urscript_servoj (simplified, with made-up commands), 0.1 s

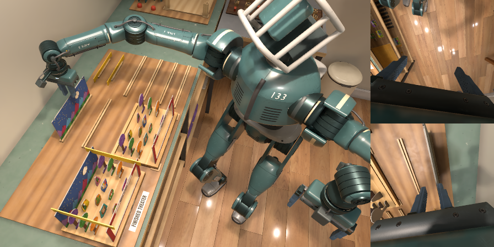R joints 108 61 -118 44 -75 89 -46, 485 -607 176, -1 1 -100, 46 -89 -1, 26. L joints 123 71 -92 114 -67 112 -133, 350 327 328, 0 0 -100, 0 100 0, 110. Torso joints 373. Base. Camera 754 224 1046, -45 -37 -81, -68 74 4
right: servoj([1.8820, 1.0671, -2.0524, 0.7749, -1.3175, 1.5468, -0.8091])
right: rq_move(196)
left: servoj([2.1539, 1.2397, -1.5994, 1.9856, -1.1663, 1.9625, -2.3160])
left: rq_move(0)
set_torso([0.373])
set_base([0.000, 0.000, 0.0000])

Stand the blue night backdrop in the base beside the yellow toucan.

right: servoj([1.8385, 1.0156, -2.0421, 0.6556, -1.2971, 1.5426, -0.8749])
set_base([0.000, 0.000, 0.0002])
